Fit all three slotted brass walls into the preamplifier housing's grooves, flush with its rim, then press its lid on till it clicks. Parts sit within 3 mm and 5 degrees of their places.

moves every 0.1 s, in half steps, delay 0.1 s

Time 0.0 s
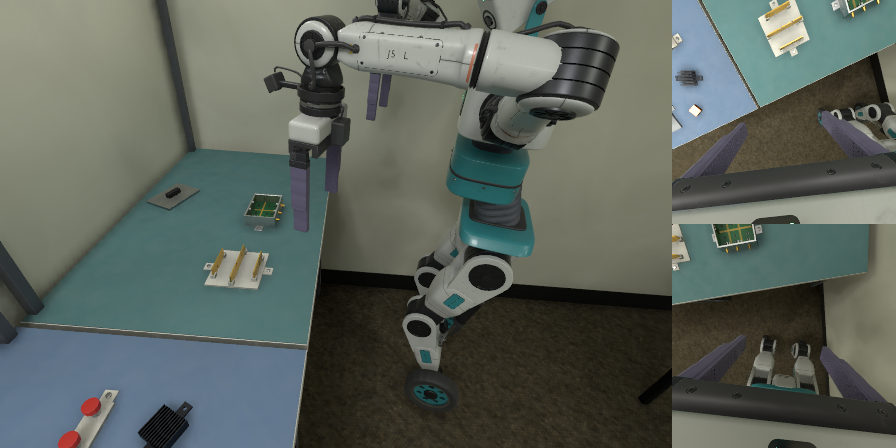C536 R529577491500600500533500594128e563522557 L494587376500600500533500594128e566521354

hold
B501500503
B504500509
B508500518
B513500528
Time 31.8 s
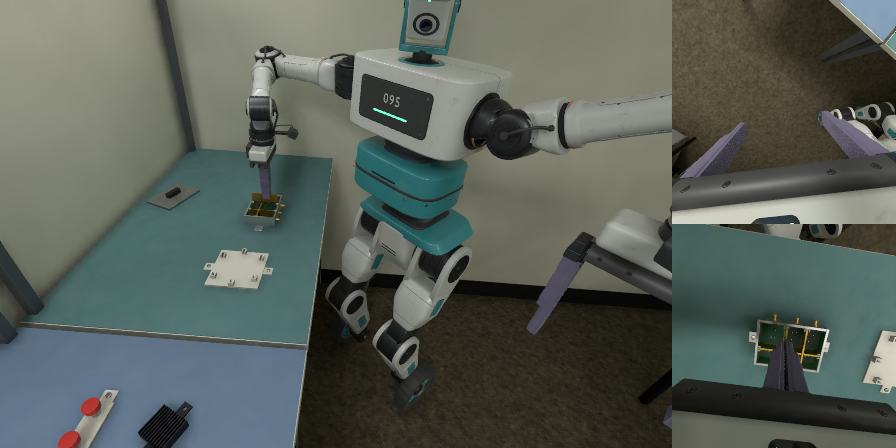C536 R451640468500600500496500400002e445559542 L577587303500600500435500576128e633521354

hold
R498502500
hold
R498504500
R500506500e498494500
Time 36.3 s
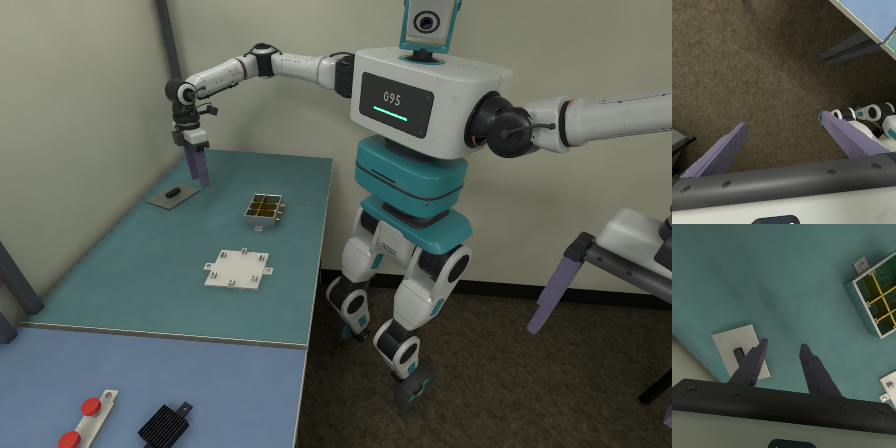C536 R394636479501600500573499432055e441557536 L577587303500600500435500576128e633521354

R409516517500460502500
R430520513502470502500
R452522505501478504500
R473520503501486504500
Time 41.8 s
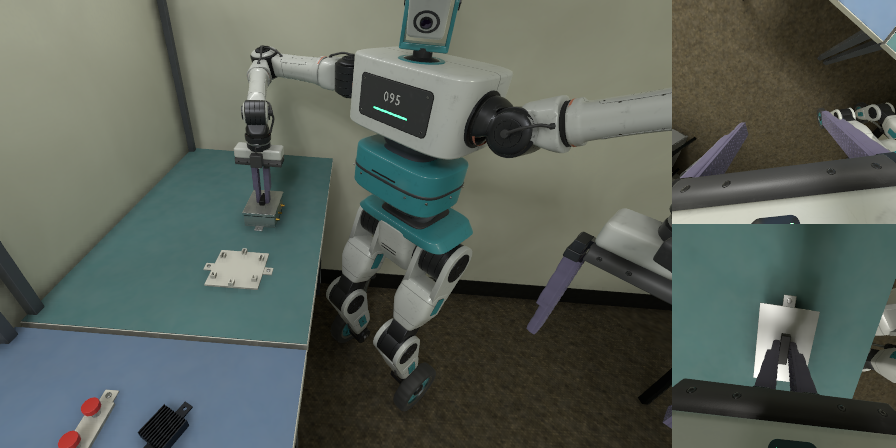C536 R449641465500600500600500496015e443558538 L577587303500600500435500576128e633521354

hold
R500500500500498500500
R500502500
R500506500
R500508500
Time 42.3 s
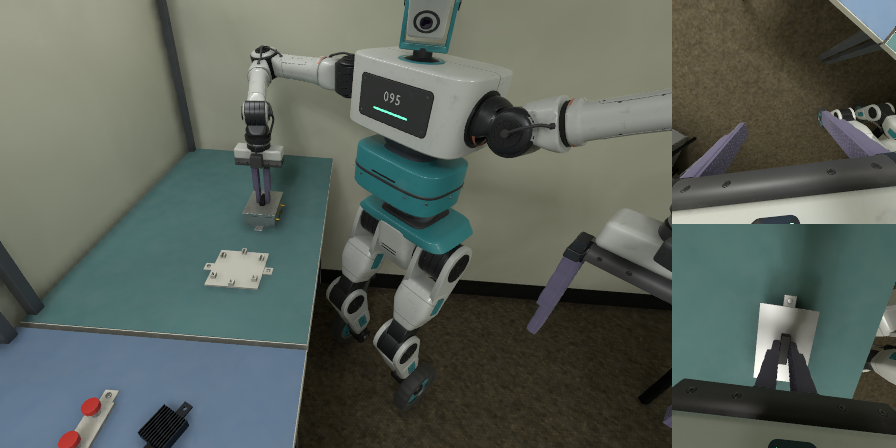C536 R449642465500600500600500497015e443559538 L577587303500600500435500576128e633521354

R500510500
R500510500
R500506500
hold
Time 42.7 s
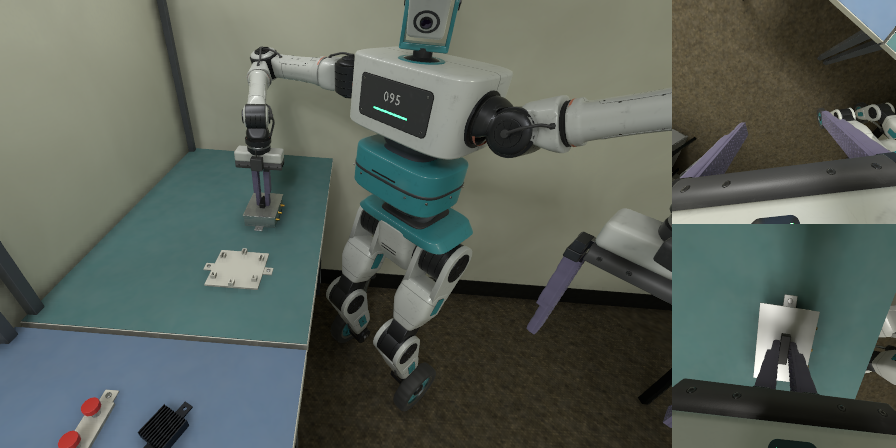C536 R449644465500600500600500497015e443559538 L577587303500600500435500576128e633521354

R500502500500500500500
hold
R500504500
R500510500
R500516500
R500524500
R500530500
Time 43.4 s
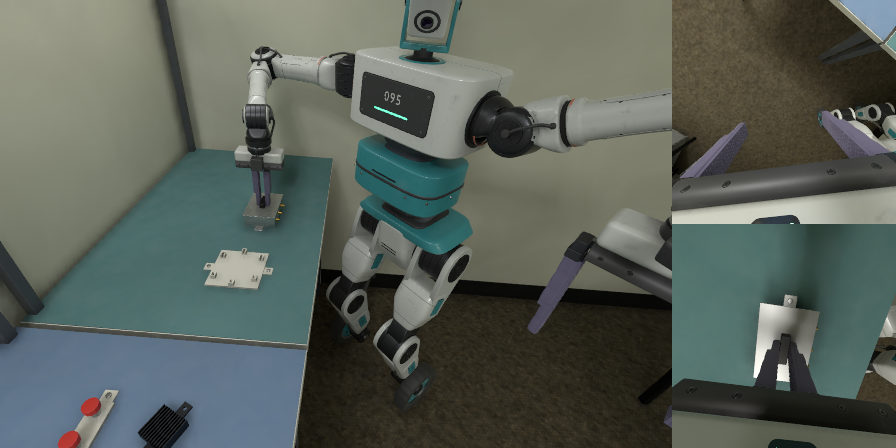C536 R449644465500600500600500497015e443559538 L578587303500600500435500576128e633521354

R500532500
R500534500
hold
hold
R500524500
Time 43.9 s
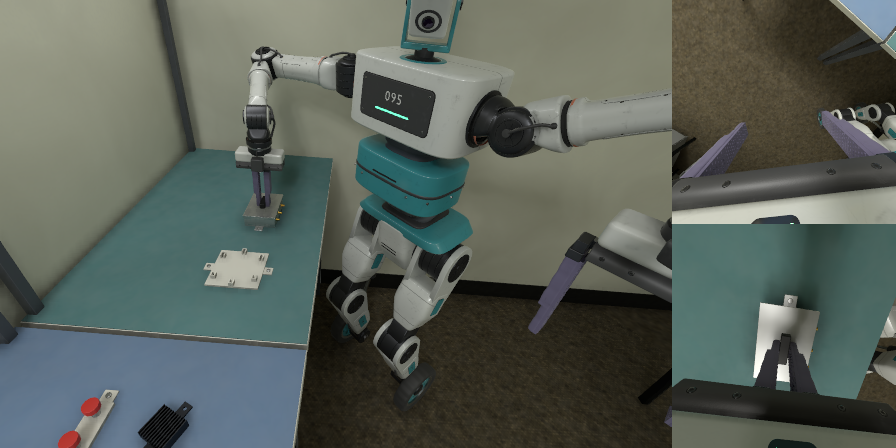C536 R449644465499600500600501497016e443559538 L578587303500600500435500576128e633521354

R500514500
R500504500
R500494500
R500492500
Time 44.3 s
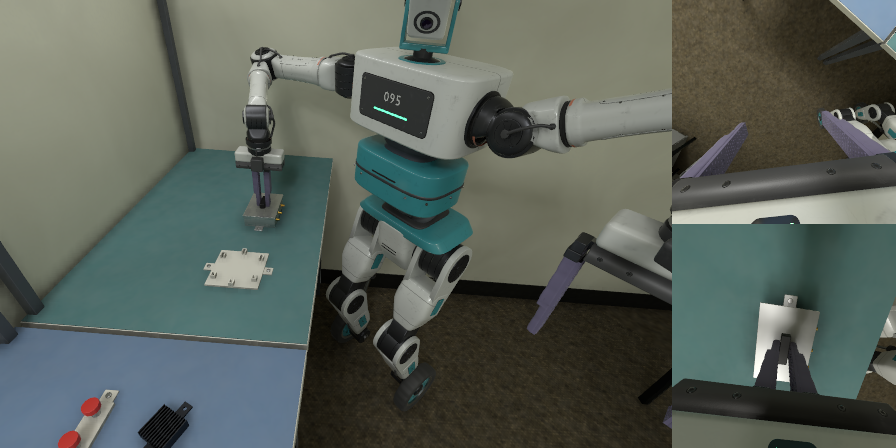C536 R449644465500600500600500497015e443560538 L578587303500600500435500576128e633521354

hold
hold
hold
R500492500500498500525
hold
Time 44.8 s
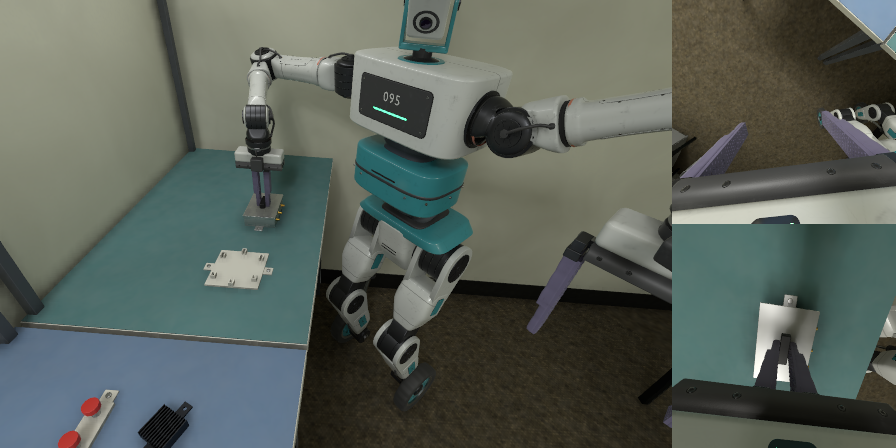C536 R449644465500600500600500497015e443559538 L577587303500600500435500576128e633521354

hold
hold
hold
hold
R502498500
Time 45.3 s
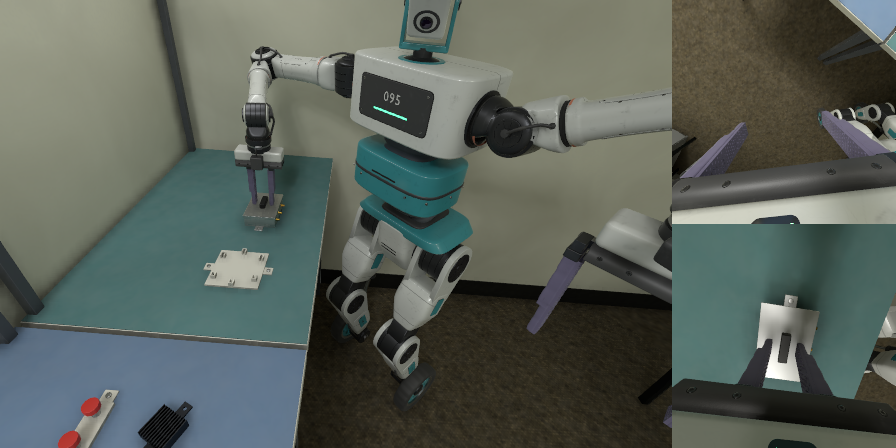C536 R449643465500600500600500497040e443559538 L577587303500600500435500576128e633521354

R500488500
R500472500
R500458500
R500446500
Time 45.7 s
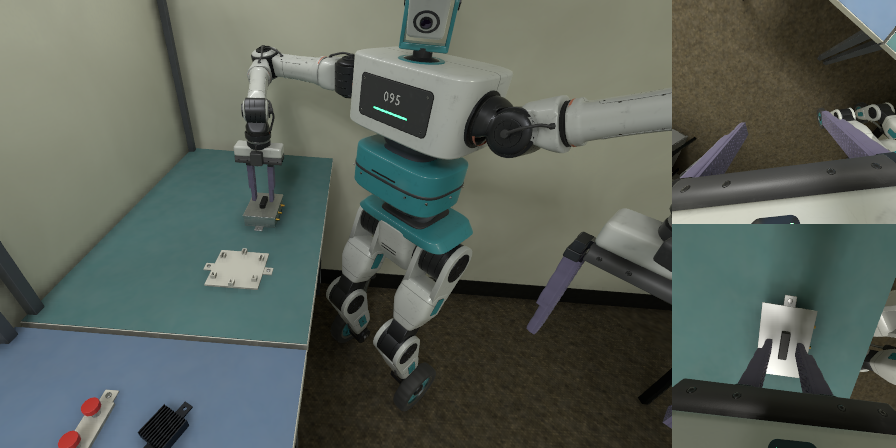C536 R449639465500600500600500498040e443558539 L577587303500600500435500576128e633521354

R500436500
R500430500
R500430500
R500434500
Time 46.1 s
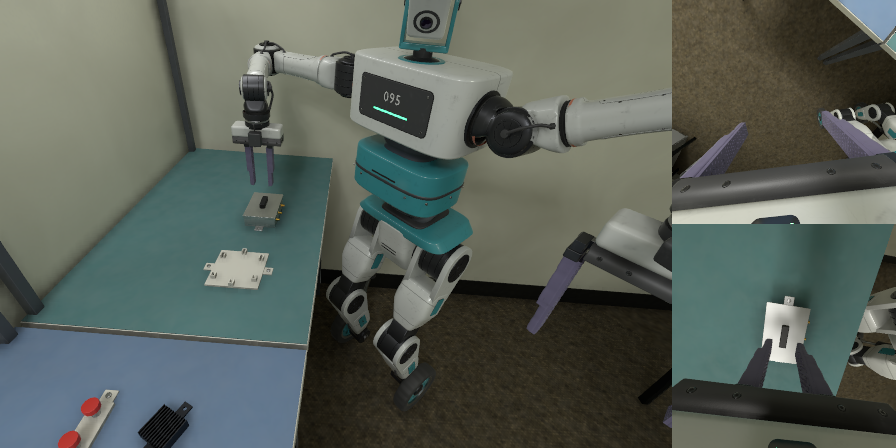C536 R449624465500600500600500498040e444556540 L577587303500600500435500576128e633521354

R500442500
R500454500
R500468500
R500482500
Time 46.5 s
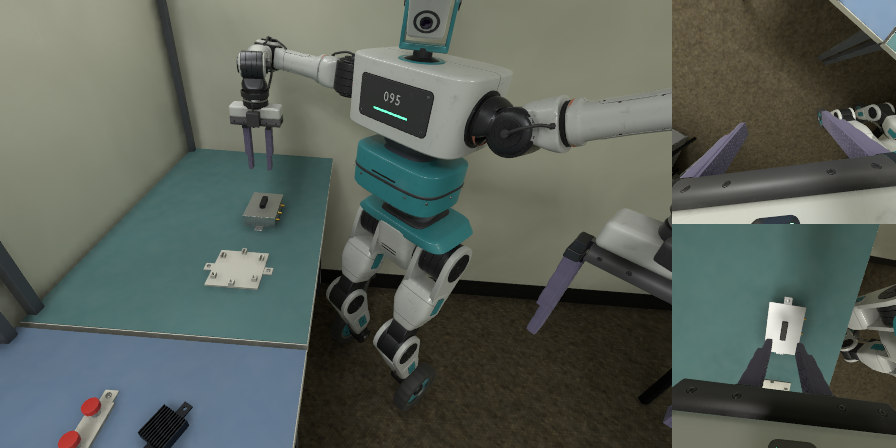C536 R449612465500600500600500498040e444553540 L577587303500600500435500576128e633521354

hold
hold
R498500500
hold
R500500500
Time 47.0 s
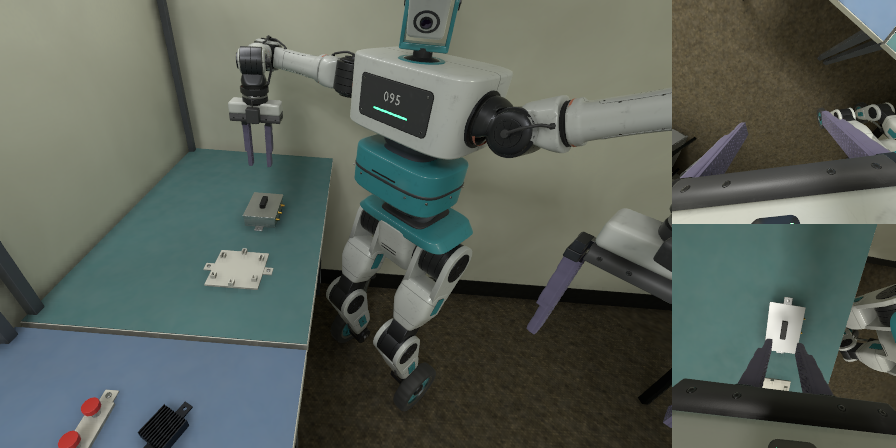C536 R449611465500600500600500498040e444552540 L577587303500600500435500576128e633521354

Re502492500
hold
hold
hold
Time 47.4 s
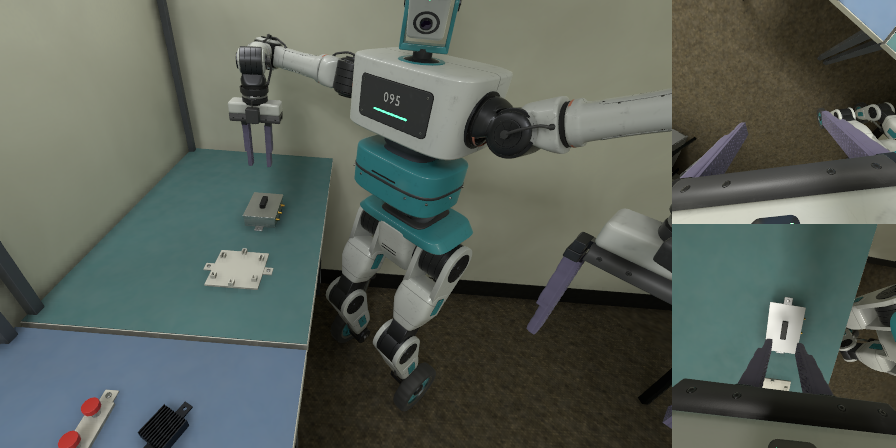C536 R449611465500600500600500498040e444551540 L577587303500600500435500576128e633521354

hold
hold
hold
hold
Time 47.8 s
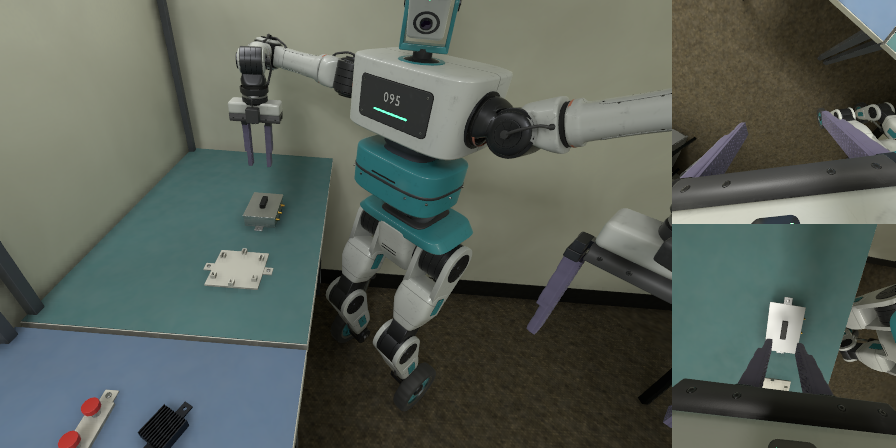C536 R449611465500600500600500498040e444551540 L577587303500600500435500576128e633521354

hold
hold
hold
hold
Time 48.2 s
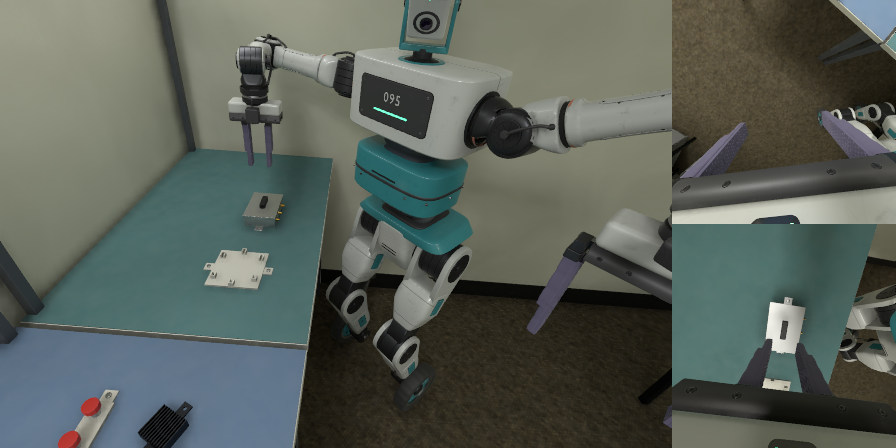C536 R449611465500600500600500498040e444551540 L577587303500600500435500576128e633521354

done
